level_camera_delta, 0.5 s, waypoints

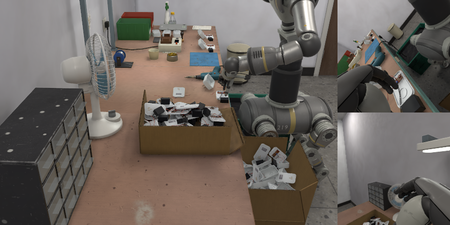R 274 233 1754, 6 59 -81, -88 -35 -33, 81, tips 13 -10 103, 18 89 104, 3 90 105, -11 90 102, -24 88 86. L 267 724 1535, -13 99 8, -10 7 -99, 43, tips 13 -12 105, 20 -67 106, 5 -67 105, -9 -34 56, -18 -32 50. Camera 1533, 0 48 88, 100 1 0

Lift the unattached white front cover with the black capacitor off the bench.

R500500500 L498541501497500501499t500500500i500500500m500501500r500500500l500500500
